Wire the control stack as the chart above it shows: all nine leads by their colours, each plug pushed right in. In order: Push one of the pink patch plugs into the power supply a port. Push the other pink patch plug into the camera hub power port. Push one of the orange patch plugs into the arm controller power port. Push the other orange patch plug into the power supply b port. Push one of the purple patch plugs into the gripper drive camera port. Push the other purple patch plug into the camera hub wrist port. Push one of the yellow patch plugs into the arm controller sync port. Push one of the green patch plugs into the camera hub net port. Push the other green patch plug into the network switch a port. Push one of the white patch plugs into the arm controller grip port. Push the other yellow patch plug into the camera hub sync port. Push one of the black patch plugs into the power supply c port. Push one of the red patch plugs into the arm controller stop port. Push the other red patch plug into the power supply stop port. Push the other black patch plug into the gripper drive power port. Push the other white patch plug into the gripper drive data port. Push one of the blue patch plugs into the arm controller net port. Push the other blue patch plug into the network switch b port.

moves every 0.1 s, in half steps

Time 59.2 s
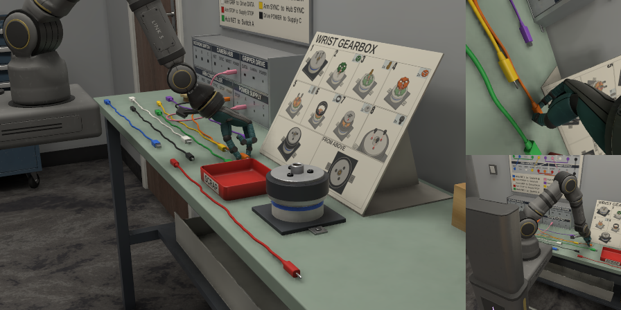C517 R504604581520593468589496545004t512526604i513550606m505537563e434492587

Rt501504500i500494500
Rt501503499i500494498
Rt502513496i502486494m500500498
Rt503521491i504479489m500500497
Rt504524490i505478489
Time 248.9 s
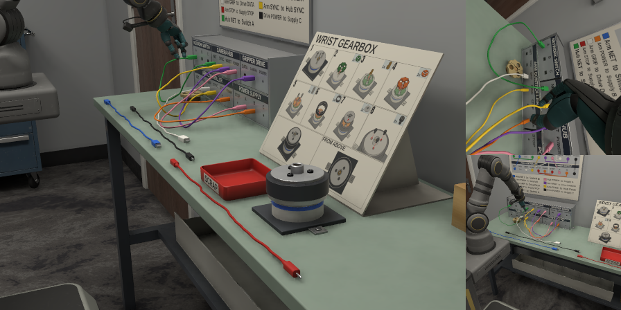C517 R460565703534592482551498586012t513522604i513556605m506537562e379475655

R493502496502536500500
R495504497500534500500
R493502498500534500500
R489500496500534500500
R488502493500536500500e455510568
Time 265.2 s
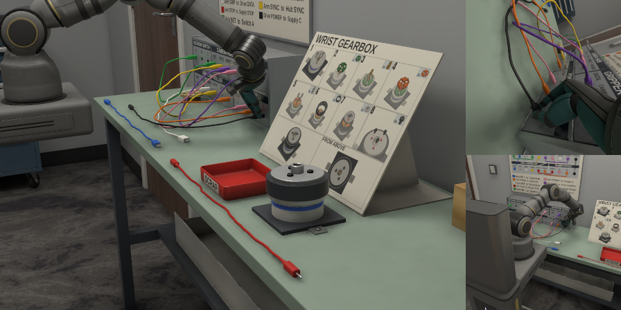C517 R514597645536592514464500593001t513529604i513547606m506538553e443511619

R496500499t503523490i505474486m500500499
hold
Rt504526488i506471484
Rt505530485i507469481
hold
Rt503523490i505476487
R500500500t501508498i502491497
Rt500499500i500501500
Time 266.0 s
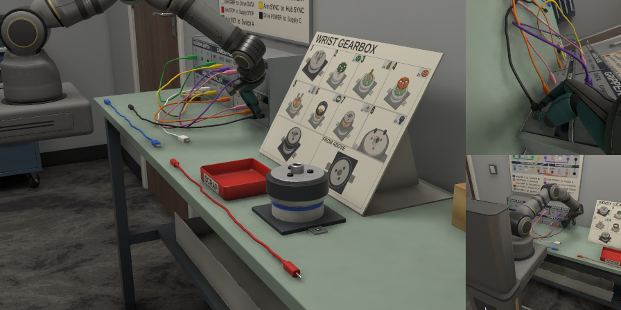C517 R514597645536592514464500593002t513528604i514547606m506538552e442511619

Rt500499500i500501500
R500500500t500499500i500501500
R500498500t500498500i500502500
R498492499t500495499i499507499m500500501
R489476496t500493500i499508499m500497503
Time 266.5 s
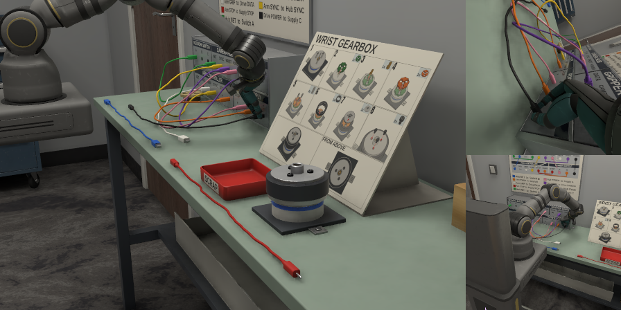C517 R514596645536592514464500593008t513524604i513551606m506538552e442511619

R477460491t499496500i499505499m500500505
R457448482t500500501m499500507
R438442472t500502500m499501506
R429436460m500500505
R430430447
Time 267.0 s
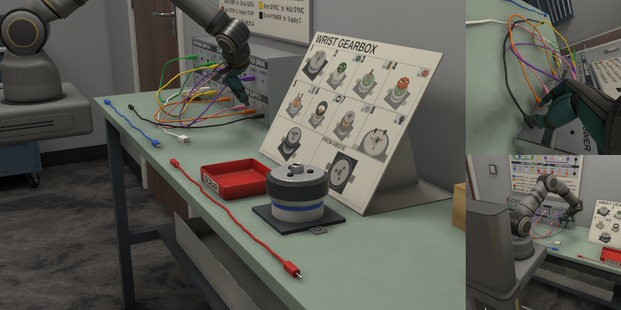C517 R503585640536592514465500594012t513522604i513556605m505537561e434496618

R439426432
R447424424499502504500
R456436418497510513500
R463454414494520520500
R475476420494528526500
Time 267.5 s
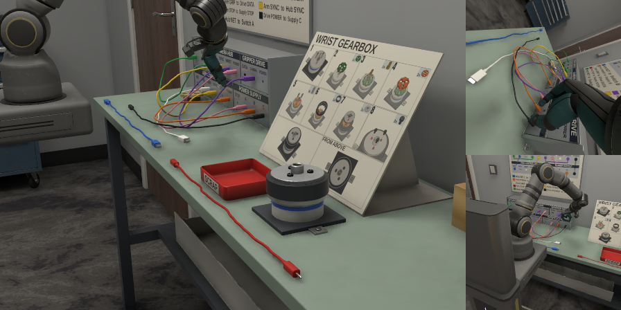C517 R491570623532594510470500595012t513522604i513556605m506537562e423483613

R482488426494532528500
R486496431494532528500
R486498433496532528500
R486500433498532527500
R486500433501532529500
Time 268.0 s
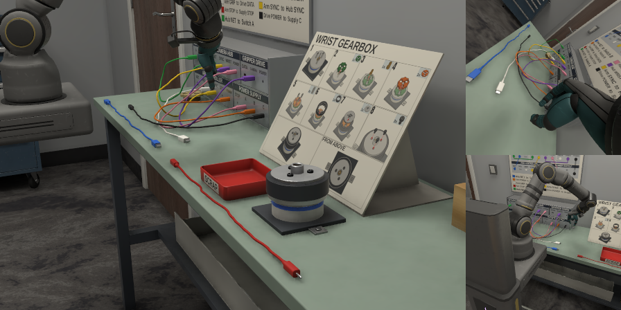C517 R486569607512599502496499600012t513522604i513556605m506537562e424484609

R486500433501532529500
R486500433503532528500
R486500433504532526500
R486500431506532525500
R488500431507534527500
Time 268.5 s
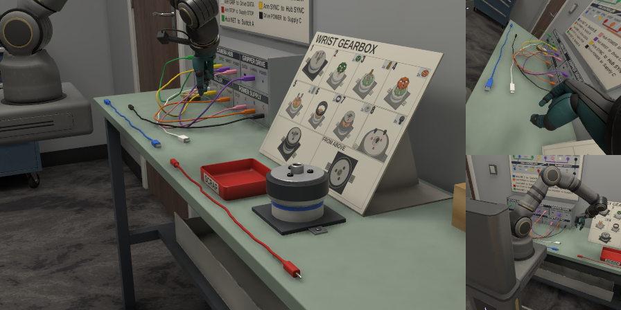C517 R482569591491600504522498598012t513522604i513556605m506537562e428487604

R486502433508534527500
R487506435510532526500
R486512440510532524500
R489518445512532524500
R488524451514532523500
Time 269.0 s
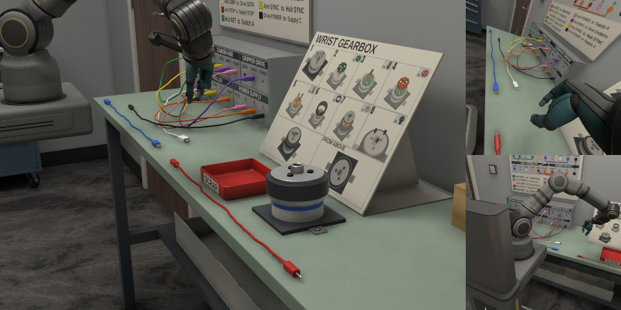C517 R478570577473595517547498588012t513522604i513556605m506537562e432494596

R489530455516532523500
R490536459515532521500
R491540463517532521500
R492546467519532520500
R493550471519534518500
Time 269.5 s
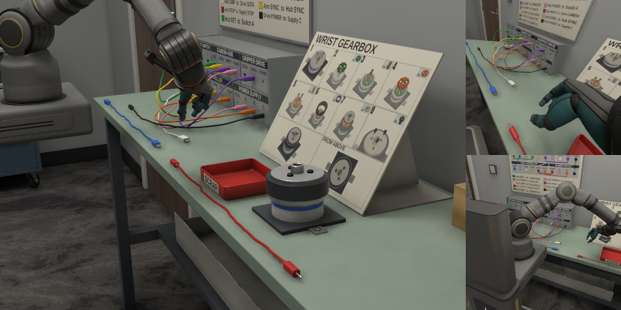C517 R476578568464585538569497573012t513522604i513556605m506537562e436505586

R494552475521534518500
R492554475520534516500
R492554475522532515500
R492554475522532513500
R492552475523532511500
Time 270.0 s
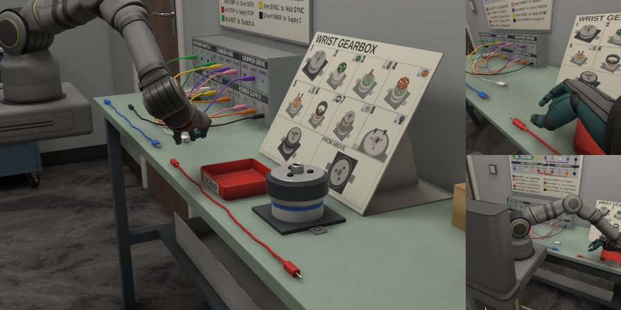C517 R474590563466572561586496552012t513522604i513556605m506537562e436517576

R491544480519526510500
R495530487514518507500
R497516495507510502500
R500506498
hold
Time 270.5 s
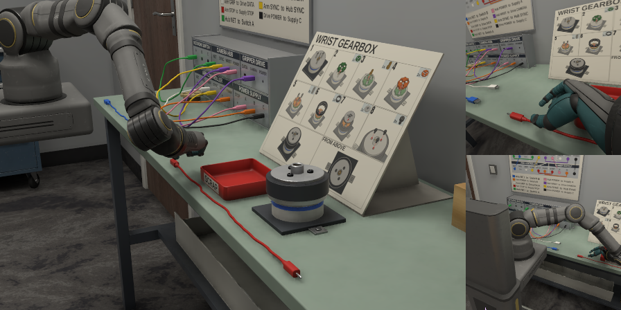C517 R473597560473564572592496539012t513522604i513556605m506537562e434524571

hold
hold
R487506524
R474516545500502500500
R468524555
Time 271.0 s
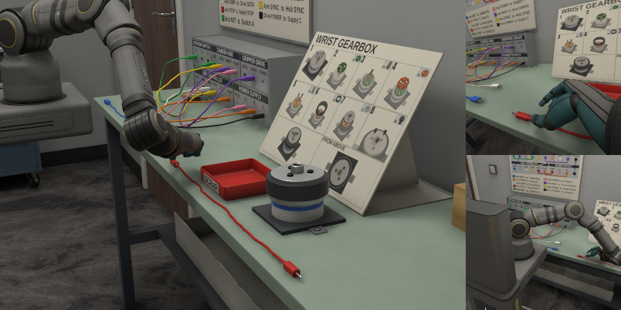C517 R470599565473564572592495538012t513522604i513556605m506537562e435522573

R472528548500502500500
R482530529
R493528514
R499520504
hold
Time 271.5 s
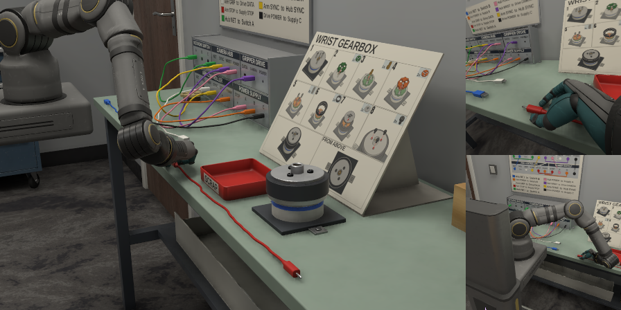C517 R467604570474564572592495538011t515523604i513556605m506537562e436521575

hold
Rt498501500i501498500
Rt499510498i502490498m500500499
Rt500518495i503482494m500500497
Rt500521493i503480492
R502500500t500515495i502486495m500500497
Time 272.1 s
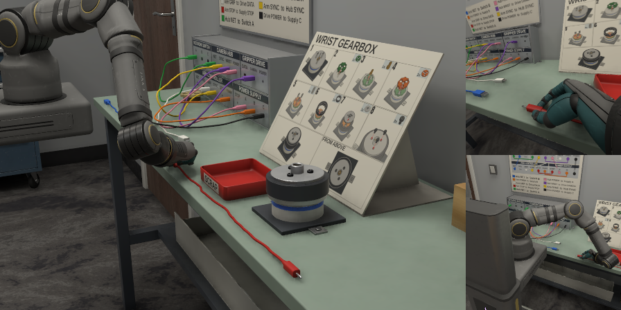C517 R467605570474564572592496538001t515529603i515548604m506537559e436522575

Rt498507498i500493498m500500497
Rt498504499i499496499
R500492500t498505498i500494498m500500497e495490497
R500480500t499508497i502492497
R500464500t499506498i501493498m500500498
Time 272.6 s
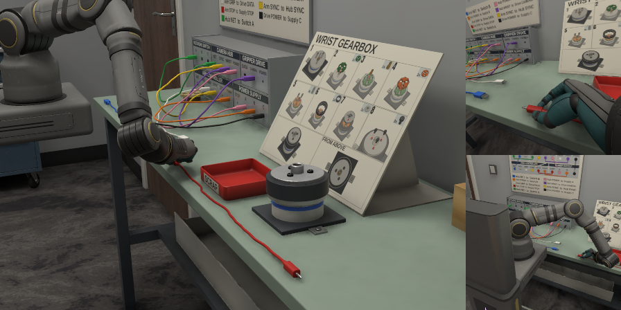C517 R467602570474564572593495538002t514529603i514549604m506537555e436520575

R500456500m500500498
R500466502t501507499
Rm500501498
R500496502t501508498
Ri501492497
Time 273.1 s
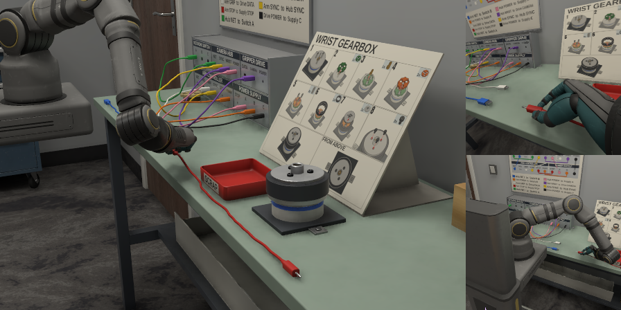C517 R467597570474564572593495538002t514529604i513549605m506538553e435516576

hold
R502498501500504502500
R505496513501516504500
R508492527501530506500
R511488536501540506500
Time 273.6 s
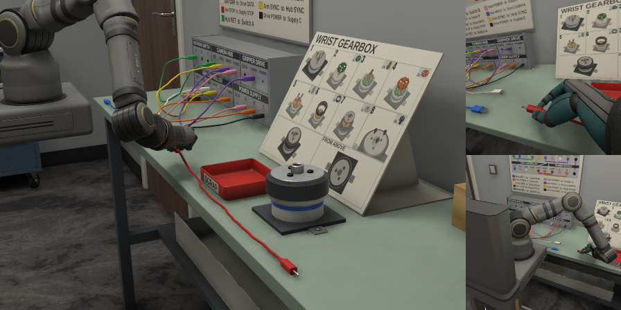C517 R468596573481563575597498526002t514529604i513549604m506538553e435513577

R511486538501542506500
R512488540502542508500
R510488541504544507500
R512488542504544507500
R512488542503542505500
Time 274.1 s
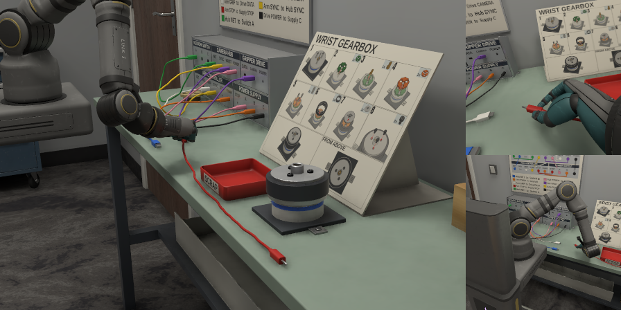C517 R472594583505561579600503491002t514529604i513549604m506538553e433501584

R513490544503542505500
R513490544503542505500
R514490548503544505500
R516490550503544505500
R516492552504542507500
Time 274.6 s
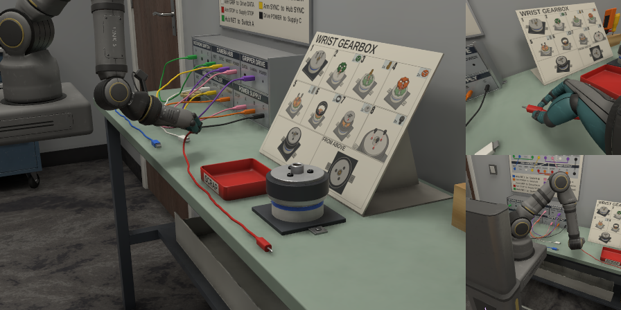C517 R476591593530559575590507458002t514529604i513549604m506538553e429491592

R517492554502542508500
R515492556504542507500
R518492559503544505500
R525494562503544505500
R531494569503544505500
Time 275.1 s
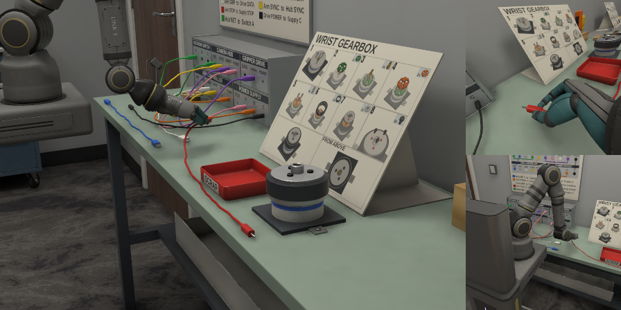C517 R481590606550559563571513431002t514529604i513549604m506538553e425485603

R527492578504544507500t502511497i502490497
R515494589503542505500t502513496i502488496
R494494596503536505500t502515494i503485494
R479496600503528503500t502517493i503483492
R462496598503522503500t502518492i503481491
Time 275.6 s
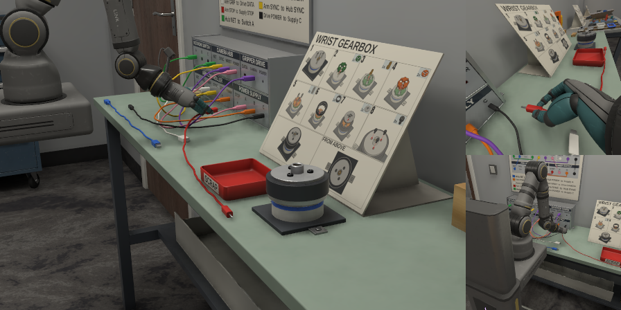C517 R482588627563560548548518414001t515530604i515549605m506538553e420482620

R453498594500518502500t502516493i502483492
R443500588500516502500t501509497i500489496
R438500583500512502500t501508498i499490497
R428502577500508502500t502511496i498488495
R422502568500506502500t503514495i502486494
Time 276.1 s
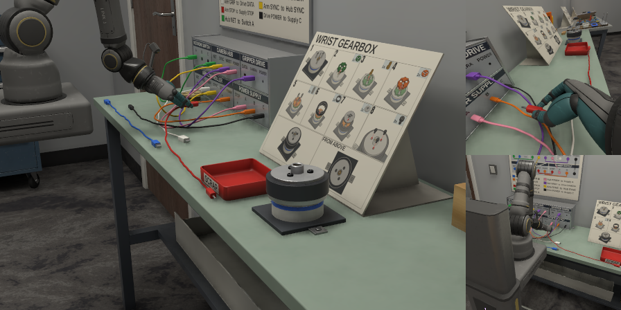C517 R467588647567561542539519410002t515529604i513549605m506538552e414482631

R416504561t503516494i503485494
R413504558t502518492i503483492
R406504553t502520492i502481491
R398504553
R396504556
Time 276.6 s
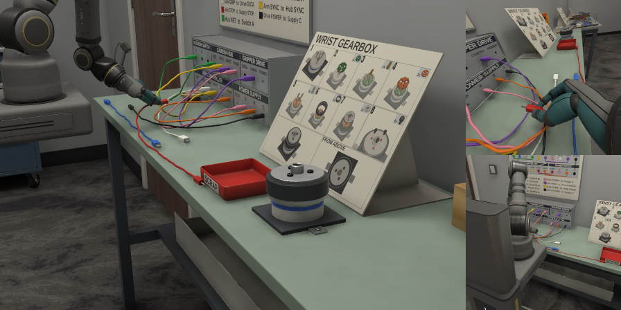C517 R445589660568561542538519410001t515530604i514548605m506538552e408483640

R404506562
R424506576
R445506587
R463506595t501513495i501487494
R474506599t500507498i500492497
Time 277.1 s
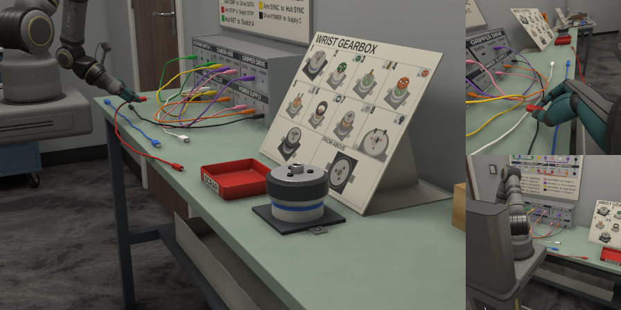C517 R430591679568561541538519409001t515530604i513549605m506538552e404489651

R497506599
R519506598t501509497i502491497
R546508590t501512496i502489496
R564508579t501514495i502486495
R580510567502498500500t502516494i503484493
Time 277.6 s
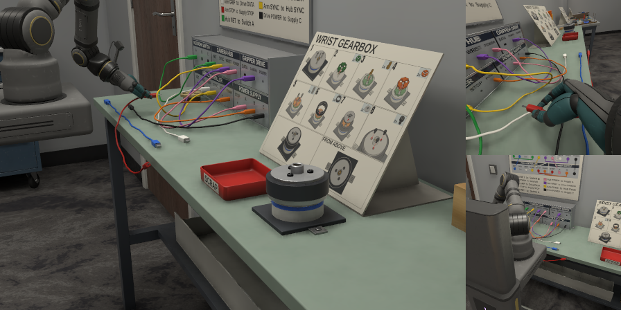C517 R437593700568561541538519409001t515530604i513549605m506538552e406499658

R589510555t502518493i504482492
R599512542t502520492i503480491
R602512531
R600512521
R595510512
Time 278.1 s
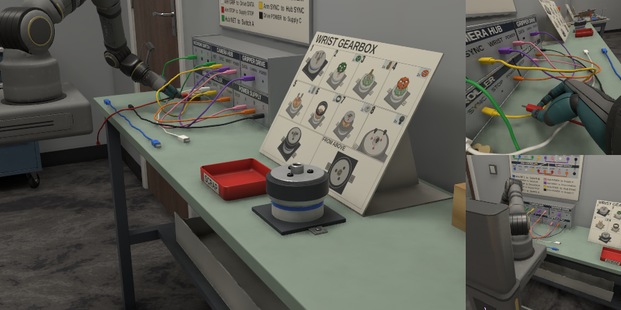C517 R459596709568561541538519410000t516530604i514549605m506538552e413507660

R586508500
R576508490
R565506487
R553504491t500513495i502486494
R543500498t499507497i500492497
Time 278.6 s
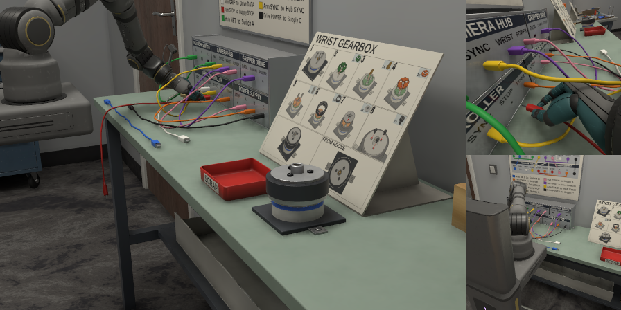C517 R475598708567561542538519410001t516530604i514549605m506538552e418511658

R532498505
R522498505
R515500503
hold
R504498499
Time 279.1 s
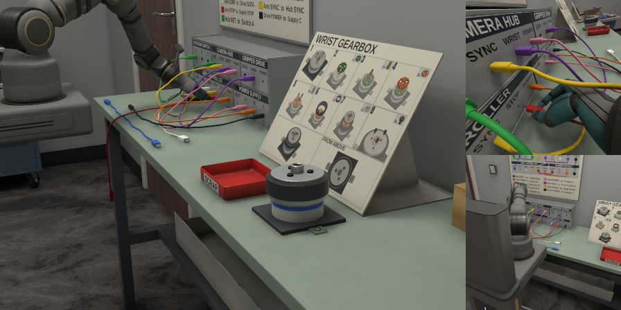C517 R479598709567561542539519410002t515529604i513549605m506538552e420513658

R502498500
hold
hold
hold
hold
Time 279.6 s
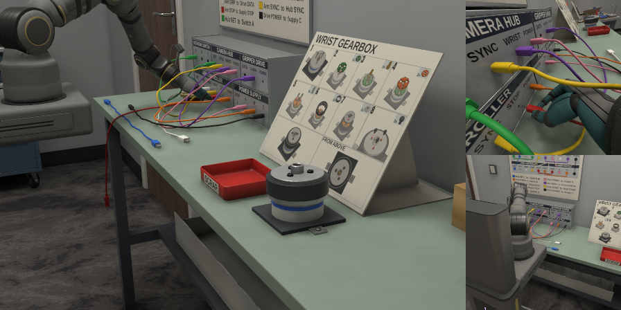C517 R479598709567561542539519410002t515529604i513549605m506538552e420513658

hold
R499500496
hold
hold
hold
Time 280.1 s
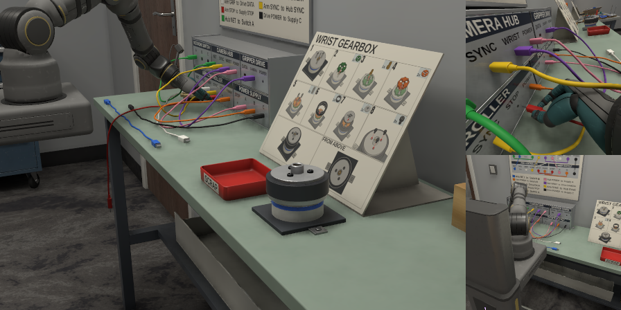C517 R479598709567561542539519410002t515529604i513549605m506538552e420513658

R502498500
hold
hold
R504498501
R508496506
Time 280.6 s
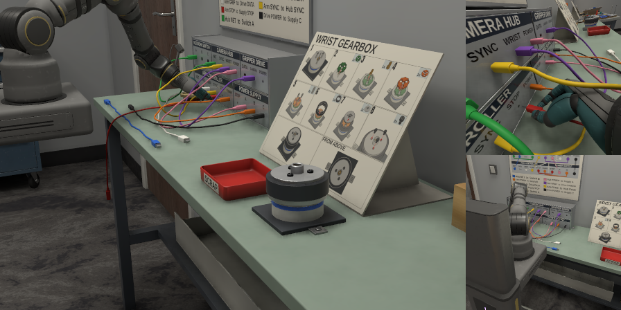C517 R479598709567561542539519410002t515529604i513549605m506538552e420513658

R512498507
R512498505
R511500504
R511498504
hold
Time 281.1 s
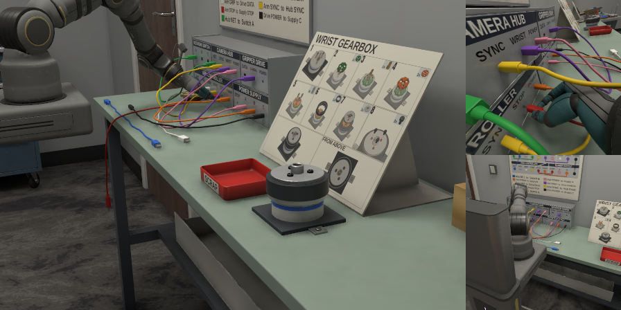C517 R481597711567561542539519410002t515529604i513549605m506538552e420514658

Rt500509497i502491496
R504500501t501511496i502488495
Rt501514495i503486494
Rt502516494i503485494
Rt502518493i503483492
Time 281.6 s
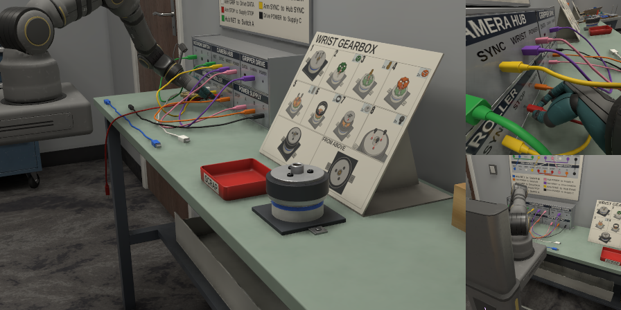C517 R481597711567561542538519410001t514530604i515549604m506538552e420515658

Rt502519492i503481491
Rt502519492i502480491
Ri503481491
hold
hold
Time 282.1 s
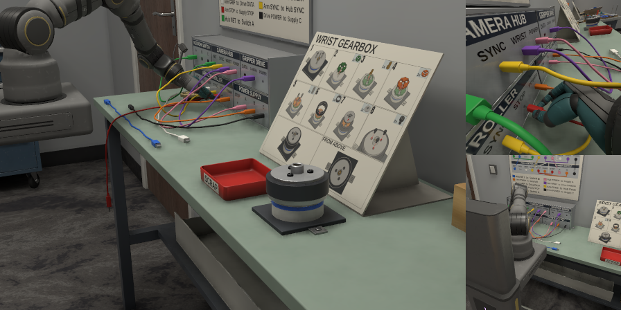C517 R482597711567561542539519410001t514530604i514548604m506538552e420515658

hold
hold
hold
hold
hold
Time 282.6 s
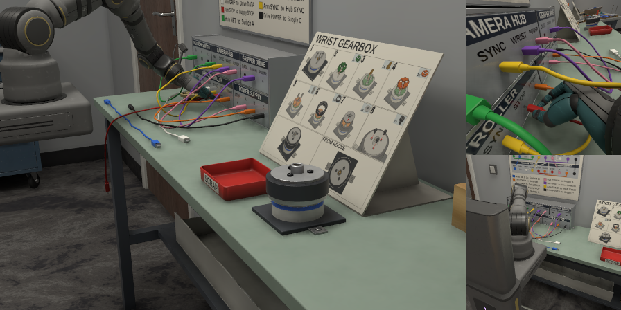C517 R482597711567561542538519410001t514530604i514548604m506538552e420515658

hold
hold
R509498502t503523490i504477489
R514500507t503526487i505474486
R520500507t504527486
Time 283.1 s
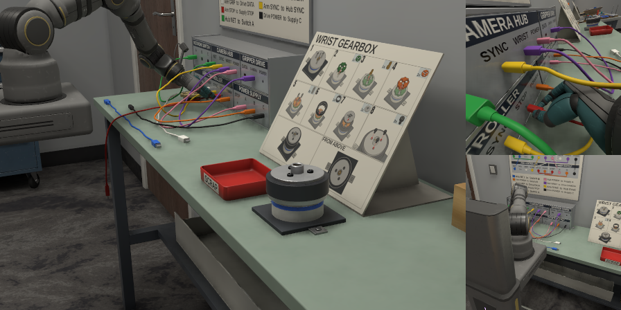C517 R482597711567561542538519410000t514530603i513548604m506538552e421515659

R521502509i506473485
R523500511
R526500512
R525500510t503526487i506473485
R523502509
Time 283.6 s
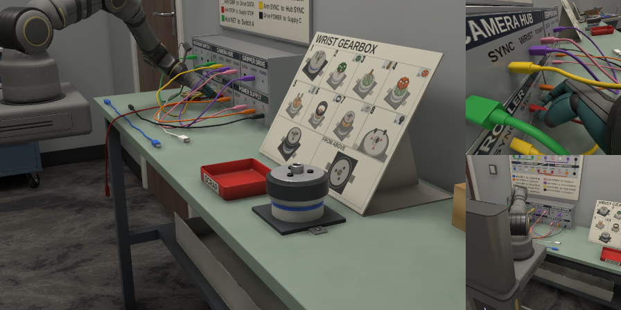C517 R485597712567561541538519410000t512532603i513549605m506538552e421517659

hold
hold
hold
hold
hold
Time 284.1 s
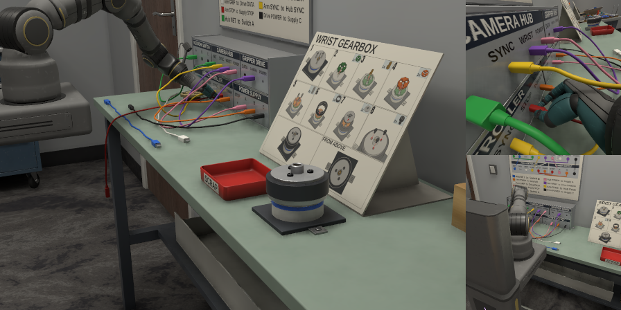C517 R485597712567561542538519410000t512532603i513549605m506538552e421517659

hold
hold
hold
hold
hold
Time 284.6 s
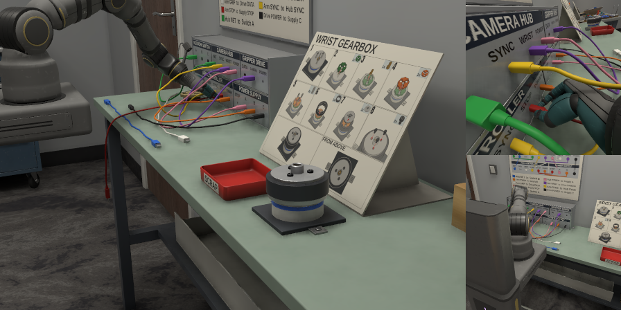C517 R485597712567561542538519410000t512532603i513549605m506538552e421517659

R504502499
R496502491
R496502491
hold
hold
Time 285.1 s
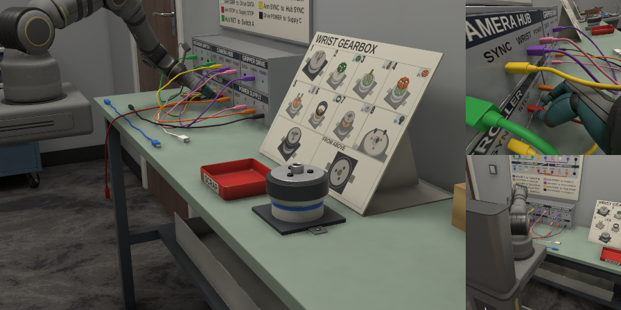C517 R484597712567561542539519410000t513531603i513549605m506538552e421516658

hold
hold
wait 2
Rt501516494i503484494
R501500498t500502500i500498500
Rt500499500i500501500
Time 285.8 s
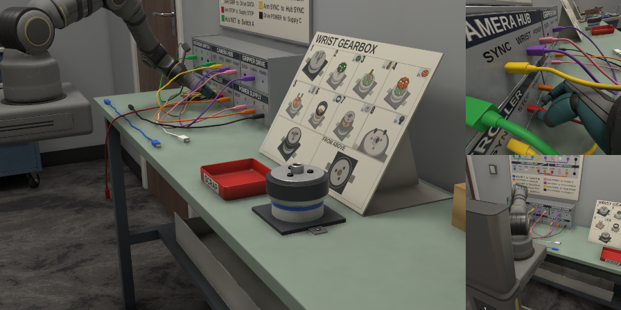C517 R484597712567561542539519410002t513530604i514549605m506538552e421516658

Rt500499499i499501499
Rt500499499i500502499
R497496495t500498500i500503500
R483486490t500493500i500507500m500500502
R465476484t499491501i499506501m500499506
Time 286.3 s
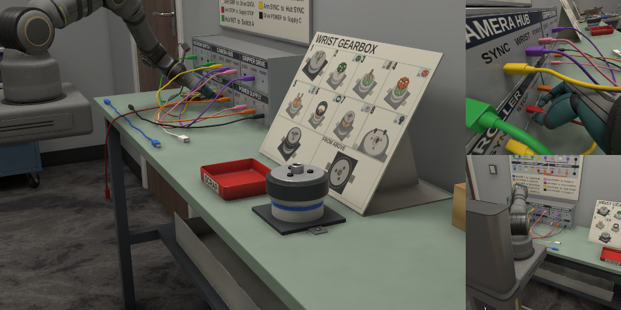C517 R483597711567561542539519410008t513526604i513554605m506538553e421515658

R444478489t499494501m500499507
R427486497m499499506
R412492501i500501500m499500504
R403492497
R394490488t500501500m500500502
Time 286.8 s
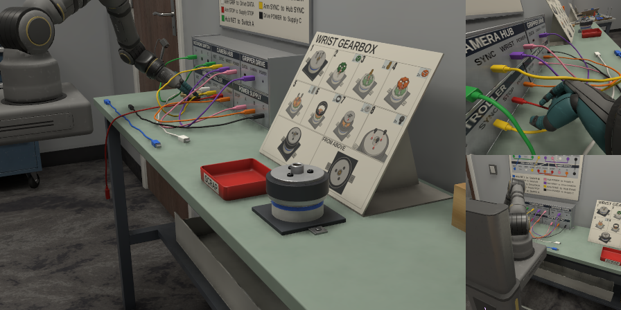C517 R466593710567561542539520410016t512519604i513558605m505537561e415507658

R391488481
R387488474498502500500
R386486470496502501500
R384486464493500504500
R385486458489500505500
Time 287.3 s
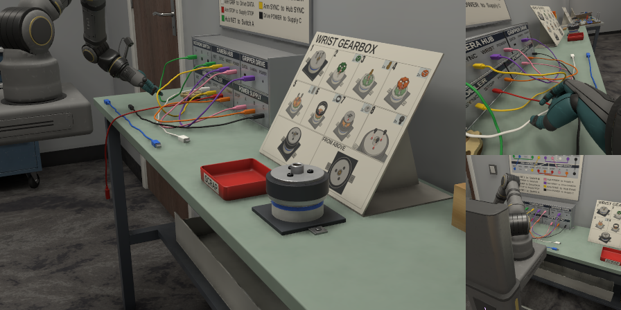C517 R439590704567562541539518410015t513520604i513559605m505536562e407500659

R384488454487500507500
R382492452485500508500
R384502452485500508500
R387514451485502506500
R393530449485502506500
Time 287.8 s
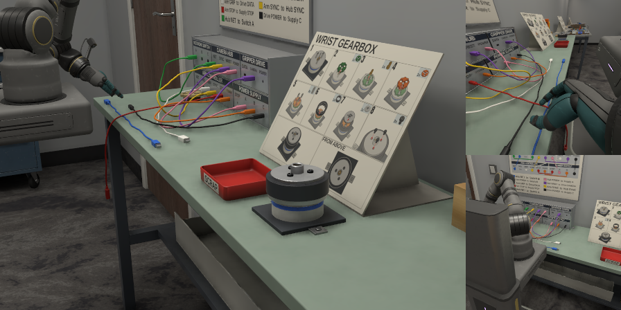C517 R412590693564569535539510408015t513520604i513559605m505536562e399497660

R397546449485502508500
R406564451485500508500
R415578453485500508500
R432592459489500505500
R448604463491500504500
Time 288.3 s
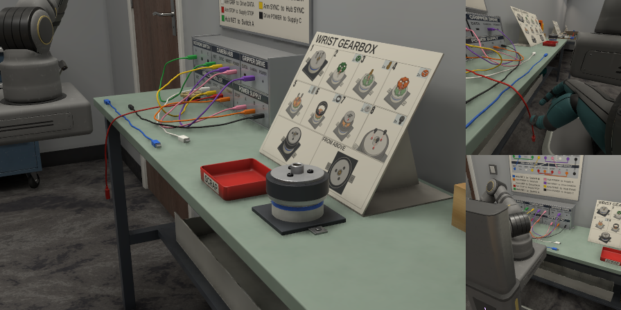C517 R391605682561575526538502408015t513520604i513559605m505536562e390509669

R473614472495500503500
R489620478
R502624483
R506624484
R509620486
